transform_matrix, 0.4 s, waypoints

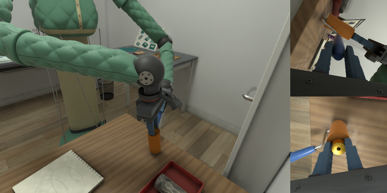R 888 146 120, -1 14 -99, 61 -78 -12, 23. L 768 252 77, 77 -62 -12, 22 8 97, 23. Base. Camera 1247 -83 472, -77 42 -48, 46 89 3
right matrix: 0.793 0.610 -0.007 0.888 0.604 -0.784 0.143 0.146 0.081 -0.117 -0.990 0.120; gripper: 0.023
left matrix: 0.596 0.217 0.773 0.768 0.780 0.075 -0.622 0.252 -0.193 0.973 -0.125 0.077; gripper: 0.023
base: 0.000 0.000 0.000

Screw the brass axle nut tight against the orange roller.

right matrix: 0.968 -0.252 -0.006 0.888 -0.249 -0.958 0.145 0.146 -0.042 -0.138 -0.989 0.119; gripper: 0.000
left matrix: 0.597 0.220 0.772 0.768 0.779 0.073 -0.623 0.252 -0.194 0.973 -0.127 0.077; gripper: 0.014
